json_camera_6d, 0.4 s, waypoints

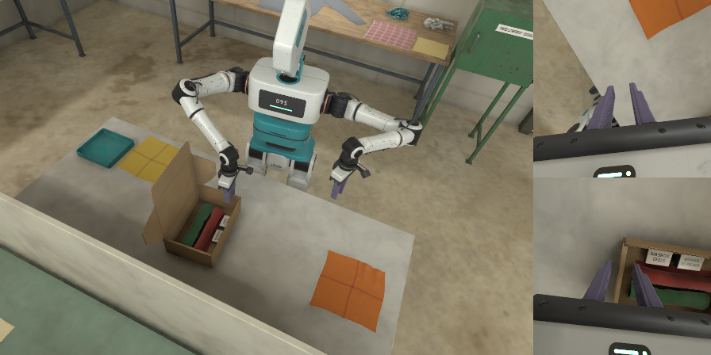R -162 83 1550, -7 65 76, -31 71 -63, 40. L 286 64 1431, -7 65 75, -67 53 -52, 30. Base. Camera 1327, 7 -65 -75
{"right": {"position": [-0.162, 0.083, 1.550], "rotation": [0.947, 0.282, -0.154, -0.314, 0.709, -0.632], "gripper": 0.040}, "left": {"position": [0.286, 0.064, 1.431], "rotation": [0.737, 0.543, -0.403, -0.673, 0.527, -0.519], "gripper": 0.030}, "base": [0.000, 0.000, 0.000]}

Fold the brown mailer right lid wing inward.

{"right": {"position": [-0.162, 0.083, 1.550], "rotation": [0.947, 0.282, -0.154, -0.314, 0.708, -0.633], "gripper": 0.036}, "left": {"position": [0.286, 0.063, 1.431], "rotation": [0.737, 0.543, -0.404, -0.673, 0.527, -0.519], "gripper": 0.030}, "base": [0.000, 0.000, 0.000]}
